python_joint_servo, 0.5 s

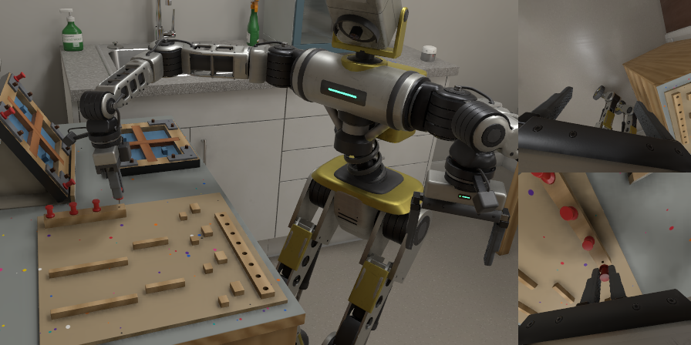R joints 90 57 -98 82 -82 85 66, 475 -339 74, -10 9 -99, -66 -75 0, 15. L joints 94 85 -76 120 -80 106 -119, 330 370 204, 0 0 -100, 42 -91 0, 110. Torso joints 369. Base. Camera 1069 597 671, -68 -58 -45, -67 74 6
right.servo_j([1.563, 0.995, -1.702, 1.435, -1.429, 1.489, 1.151])
right.gripper.move(0.015)
left.servo_j([1.648, 1.481, -1.326, 2.089, -1.401, 1.846, -2.072])
left.gripper.move(0.110)
torso.move(0.369)
base.move(0.000, 0.000, 0.000)

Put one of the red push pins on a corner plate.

right.servo_j([1.617, 1.357, -1.665, 1.845, -1.445, 1.569, 1.210])
right.gripper.move(0.000)
